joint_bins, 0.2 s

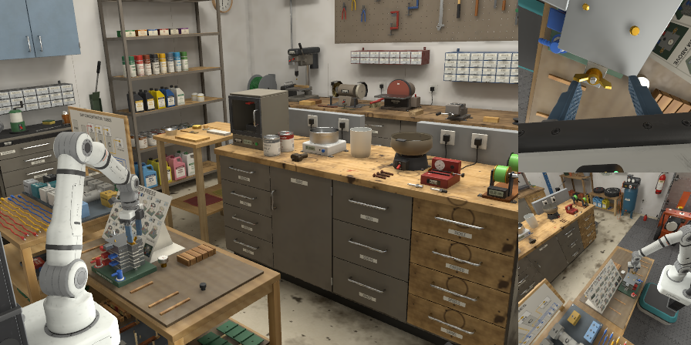R joints -32 17 115 0 49 -86, 446 238 181, -1 -1 -100, 88 47 -1, 59. Torso joints 418. Base. Camera -426 -1359 954, 68 68 -29, 70 -72 -5

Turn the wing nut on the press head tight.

118 132 123 127 129 99 138 128 128 128 128
